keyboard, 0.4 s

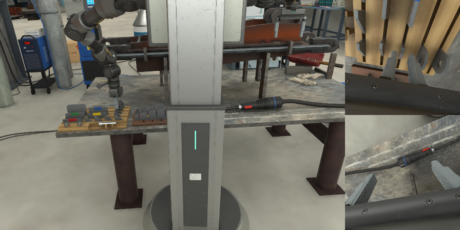R 568 215 1362, 0 100 0, -100 0 8, 110. L -351 601 1446, 0 100 0, -5 0 100, 22. Base. Camera 678, -1 42 91, 100 4 0

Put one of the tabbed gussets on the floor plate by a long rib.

L> d1 f24 s1
